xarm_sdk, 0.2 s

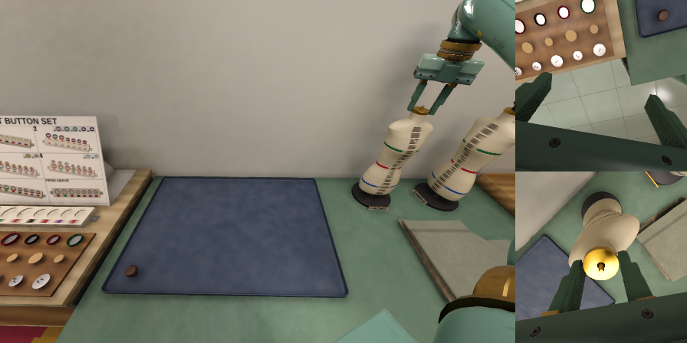R 433 -645 362, 1 1 -100, -78 -63 -1, 40. L 517 387 316, 0 0 -100, -78 -62 0, 110. Base. Camera 144 -33 579, 69 -29 -66, -39 -92 0
right.set_servo_cartesian([432.7, -644.8, 361.7, -179.4, 0.0, -50.9])
right.set_gripper_position(306)
left.set_servo_cartesian([517.3, 386.5, 316.5, 179.8, 0.1, -51.6])
left.set_gripper_position(850)
base.move(0.0, 0.0, 0.0)

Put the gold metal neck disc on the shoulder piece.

right.set_servo_cartesian([433.2, -644.9, 361.2, -179.4, 0.0, -50.9])
right.set_gripper_position(465)
left.set_servo_cartesian([517.5, 386.7, 316.3, 179.8, 0.1, -51.6])
